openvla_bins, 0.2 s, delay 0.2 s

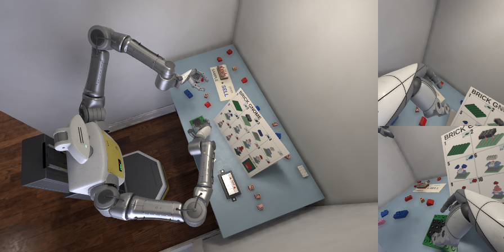R 64 -21 1251, -33 -40 86, 90 -40 16, 39, tips 12 13 134, 16 88 135, 7 47 73, -11 46 65. L 83 -225 1072, 80 45 40, -31 88 -36, 27, tips 14 -21 134, 16 -80 135, 7 -47 80, -11 -43 71. Base. Camera 1959, -5 -41 -91

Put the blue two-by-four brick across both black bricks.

122 95 141 128 126 120 83 127 124 128 127 130 128 128 128 128 128 128 128 128 128 128 128 128 128 64 128 128 128 128 128 128 128 128 128 128 128 128 128 128 128
